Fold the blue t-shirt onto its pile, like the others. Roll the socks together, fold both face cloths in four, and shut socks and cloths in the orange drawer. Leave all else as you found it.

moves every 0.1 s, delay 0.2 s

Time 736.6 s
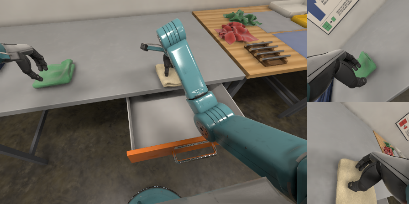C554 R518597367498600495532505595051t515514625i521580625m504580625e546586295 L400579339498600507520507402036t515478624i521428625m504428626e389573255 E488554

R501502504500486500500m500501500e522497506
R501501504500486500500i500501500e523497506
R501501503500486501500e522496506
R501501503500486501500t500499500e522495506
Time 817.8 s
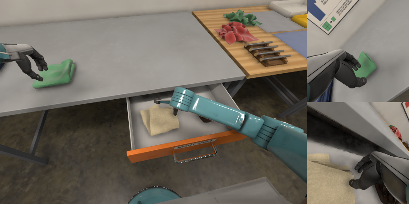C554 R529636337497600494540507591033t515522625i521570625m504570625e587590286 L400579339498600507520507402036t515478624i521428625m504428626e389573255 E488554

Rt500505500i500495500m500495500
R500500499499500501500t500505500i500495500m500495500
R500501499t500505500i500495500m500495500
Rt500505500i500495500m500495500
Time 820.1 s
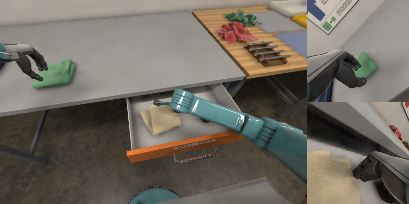C554 R529636335497600494540507591000t513547623i522546624m504548625e587590285 L400579339498600507520507402036t515478624i521428625m504428626e389573255 E488554

R496488497504497499500
R496487497504496499500
R497487497503496498500
R498487497502495498500
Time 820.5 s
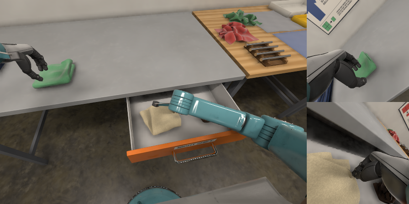C554 R527631334499600499536502593000t513547623i521546624m504548625e588589286 L400579339498600507520507402036t515478624i521428625m504428626e389573255 E488554

R497486497502495499500
R498486497502495500500
R498487498502495500500
R499490499502495499500
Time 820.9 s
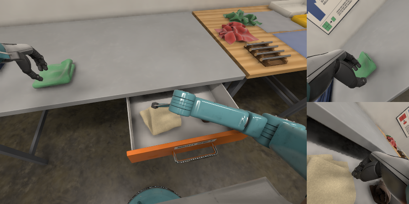C554 R526626333501600502529497596000t513547623i521546624m504548625e589587287 L400579339498600507520507402036t515478624i521428625m504428626e389573255 E488554

R500493499t502496501i500504501m500503500
R500496499501499500500
Rt503503499i499499499m500500499
Rt503520491i498486494m500494497
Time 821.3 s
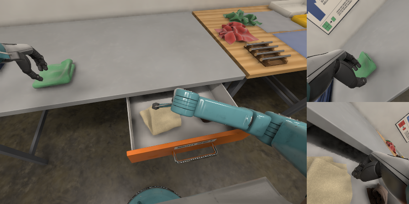C554 R526622332501600505524495597000t513546623i522548625m504548625e590587288 L400579339498600507520507402036t515478624i521428625m504428626e389573255 E488554

Rt503518492i499487494m500494497
Rt502508497i498494498m500498499
Rt500498500i497502501m500501500
Rt500496501i498503502
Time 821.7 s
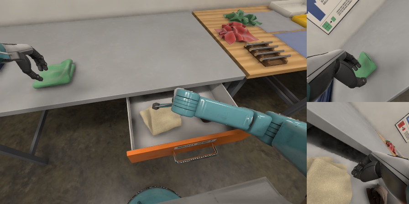C554 R526622332501600505524495597000t514549622i525546624m503549625e590587288 L400579339498600507520507402036t515478624i521428625m504428626e389573255 E488554

hold
Rt501496500i500501500m500500501
hold
Rt500498500i501502500
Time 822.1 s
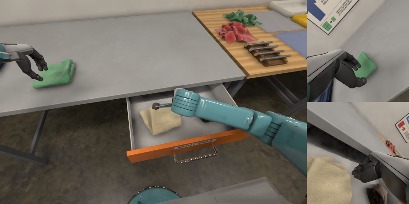C554 R526622332501600505524495597000t513547622i522549625m503551625e590587288 L400579339498600507520507402036t515478624i521428625m504428626e389573255 E488554

hold
R500500500500498500500t501497501i503506502m500502500
R501501498499496501500t500487501i502514503m499511501
R502503496499493502500t500476501i501525502m499517501
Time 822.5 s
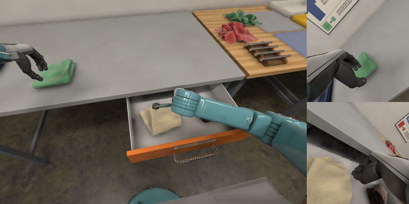C554 R526622332501600505523495597000t512545622i523548625m503551626e590586288 L400579339498600507520507402036t515478624i521428625m504428626e389573255 E488554

R503504495499491504500t500476501i501523501m500519500
R503505495499489504500t501485500i500517499m501514499
R503506496499488504500t501494501i499507499
R503506496499488504500t501499501i498502499e520489493
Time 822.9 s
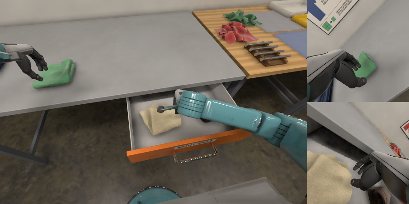C554 R527623330496600504511497599037t512520623i524573627m502571626e597585285 L400579339498600507520507402036t515478624i521428625m504428626e389573255 E488554

R503506496499489504500t501500501m501500500e520488493
R503507496499489504500i499499499
R502507497499489504500t501501500
R502508498499490504500
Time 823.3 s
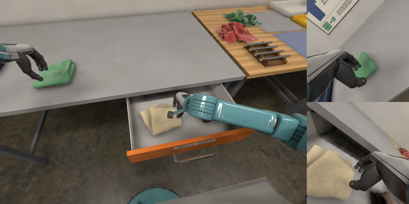C554 R527626329490600501494498600040t513519624i522574626m504574626e604581282 L400579339498600507520507402036t515478624i521428625m504428626e389573255 E488554

R502508498499490504500t501501500i499500499m500500499
R501509498499491504500t501501500i499500500
R501509498499492503500
R501509499499493502500
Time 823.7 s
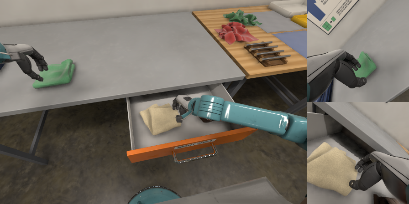C554 R528630328485599498479499598039t514520624i521573625m504574625e610578279 L400579339498600507520507402036t515478624i521428625m504428626e389573255 E488554

R501509500
R500509500
R500508500
R500507500
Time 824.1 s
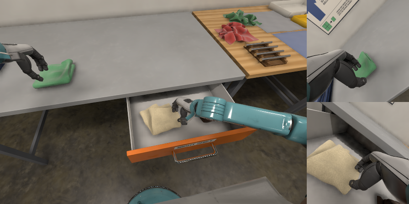C554 R528633327484599496473499596038t515520624i521574626m504574625e611577278 L400579339498600507520507402036t515478624i521428625m504428626e389573255 E488554

R500505500
R500504500
hold
hold
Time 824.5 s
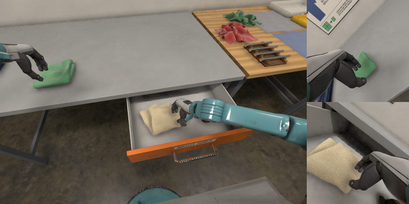C554 R528635328483598496473499596038t515520624i521573626m504574625e610578278 L400579339498600507520507402036t515478624i521428625m504428626e389573255 E488554

Rt500502501i500497500m500498501
Rt500504500i500494500m500496500
Rt500505500m500495500
Rt500506500i500494500m500495500
Ri500494500m500495500
Rt500505500i500494500m500495500
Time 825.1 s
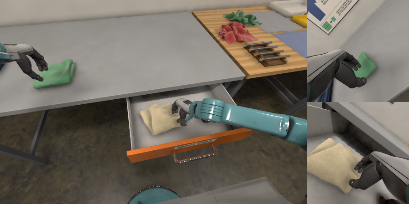C554 R528635328483598496473499596031t515523624i521569626m504569625e610578278 L400579339498600507520507402036t515478624i521428625m504428626e389573255 E488554

Rt500506500i500493500m500495500
Rt499506499i500493499m500495500
Rt499506499i500492499m500495500
Rt499506499i500493499m500495500
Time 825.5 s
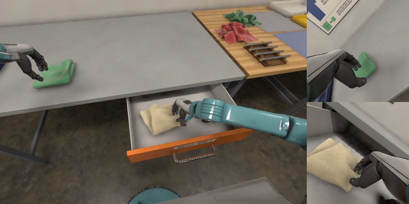C554 R528635328483598496473499596021t516527625i521563626m504563625e610578278 L400579339498600507520507402036t515478624i521428625m504428626e389573255 E488554

Ri500494500m500495500
Rt499505500i500494500m500495500
Rt499500500i499493500m500494500
R501503499500500500500i499492499m500494500
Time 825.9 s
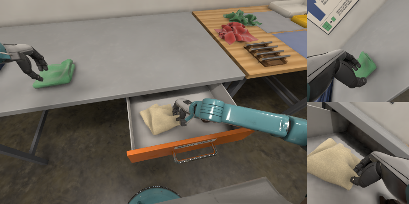C554 R528635328483598496473499596012t516530624i522557626m504558625e610578278 L400579339498600507520507402036t515478624i521428625m504428626e389573255 E488554

Ri500492498m500494500
Ri500493498m500493499
Rt500510498i499493498m501496498
Rt501526492i498484493m501493495
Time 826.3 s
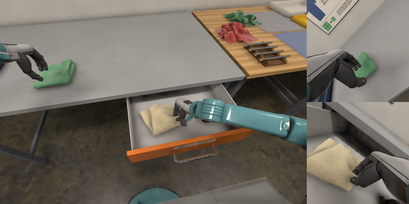C554 R528635328483598496473499596009t516528625i522551626m504552626e611578278 L400579339498600507520507402036t515478624i521428625m504428626e389573255 E488554

Rt503539483i496475487m501489493
Rt505541480i498472484m501489493
Rt505540480
Rt505541480i497472484m502490494
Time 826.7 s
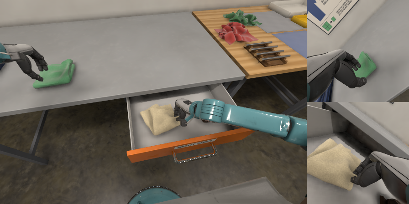C554 R528635327483598496473499596002t515531625i520550625m503547624e611578278 L400579339498600507520507402036t515478624i521428625m504428626e389573255 E488554

Ri496472484m502489494
hold
Rm500488494
Rt504541479m501488493
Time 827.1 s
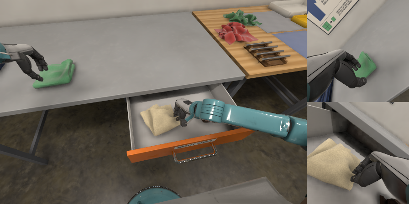C554 R528635327483598496473499596002t516532624i522550625m505547624e611578278 L400579339498600507520507402036t515478624i521428625m504428626e389573255 E488554

Rt504542479
hold
Rm501488493
hold
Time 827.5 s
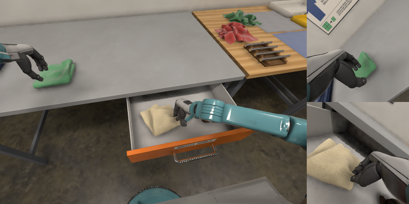C554 R528635327483598496473499596001t516532625i522550626m504547624e611578278 L400579339498600507520507402036t515478624i521428625m504428626e389573255 E488554

hold
hold
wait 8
R499499500
R499495500
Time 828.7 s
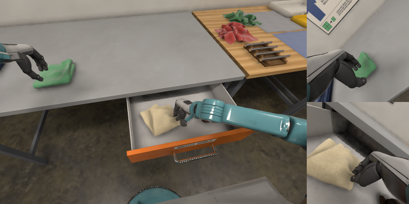C554 R528635327483598496473499596002t516532625i522550626m505547624e611578278 L400579339498600507520507402036t515478624i521428625m504428626e389573255 E488554

R498491501501500499500
R498487501502500498500
R497486501502500498500
R497485501502500498500
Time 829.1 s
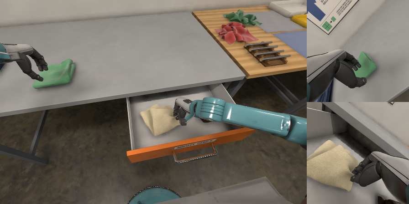C554 R528632328484599497473499596001t516532625i522550625m505547625e610578278 L400579339498600507520507402036t515478624i521428625m504428626e389573255 E488554

R496485502502500497500
R496486501502500497500
R495487501502500497500
R495486502502500497500e494498510
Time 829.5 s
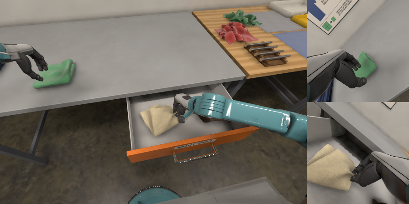C554 R526626328488599500473497596001t516532625i522550625m505547625e609577281 L400579339498600507520507402036t515478624i521428625m504428626e389573255 E488554

R496489502502500498500
R497493501502500498500
R498496500
hold
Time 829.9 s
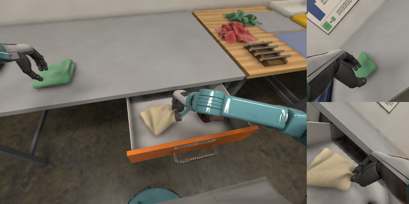C554 R525621329492600503473495596001t516532625i522550626m505547625e607577284 L400579339498600507520507402036t515478624i521428625m504428626e389573255 E488554

R500500500
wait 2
R495497499
R489494497500500499500
R483491495501499498500
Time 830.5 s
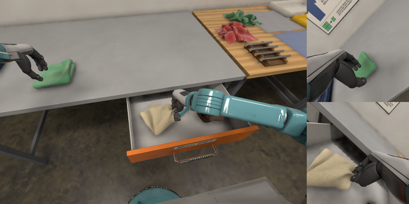C554 R525620329492600503473495596001t516532625i522550626m505547625e606577284 L400579339498600507520507402036t515478624i521428625m504428626e389573255 E488554

R479490494501498497500
R477489494501498497500
R477489493501499497500
R482491494500499497500
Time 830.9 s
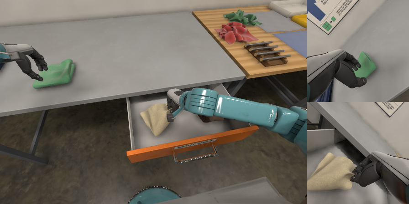C554 R517616327495600504471495596001t516532625i522550626m505547625e597580289 L400579339498600507520507402036t515478624i521428625m504428626e389573255 E488554

R488493496500499498500
R494496499
hold
hold
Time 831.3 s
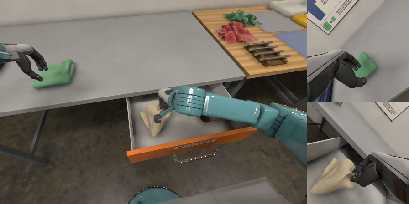C554 R510613325498600505470495595001t516532625i522550626m505547625e590582292 L400579339498600507520507402036t515478624i521428625m504428626e389573255 E488554

hold
R500500500
R500496500e498499497 L500496500e501496500
R500490500e496499491 L500489499e502490499
R500483499501500500500e495495486 L500481499e504482498
R500477499e494490486 L500476499e505478498
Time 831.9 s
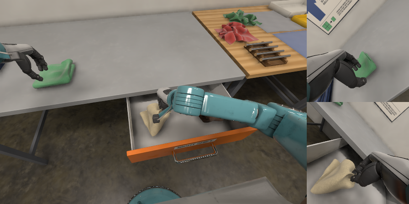C554 R510612325498600505470495595001t516532625i522550626m505547625e589583291 L400578340498600507520507402036t515478624i521428625m504428626e389572255 E488554

R500472500e493487488 L500473499501500500500e505475499
R500474500e494486489 L500474500e504476499
R500478500e495485490 L500478500e504477499
R500481500e496484490 L501481500e504478498
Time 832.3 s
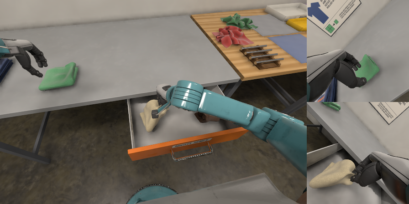C554 R509611329498600505470494595001t516532625i522550626m505547625e586586290 L399576343498600508520508402036t515478624i521428625m504428626e390571258 E488554

R500481500e497483491 L500481500e504478497
R500479500e497483491 L500479500e504477498
R500479500e496483491 L500480500e504477498
R500479500e495483491 L500479500e505477499
